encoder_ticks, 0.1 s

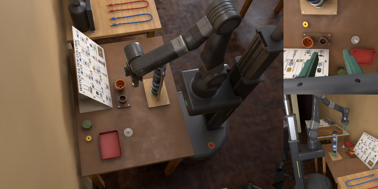R joints -7 18 96 0 66 2, 456 -15 329, 0 0 -100, -10 100 0, 52. Torso joints 458. Base. Camera 579 608 1499, -11 -42 -90, -98 19 3
1964,2248,3142,2047,2804,2067,52,458,0,0,2048

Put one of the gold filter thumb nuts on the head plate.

1941,2325,3099,2046,2763,2050,52,458,0,0,2048
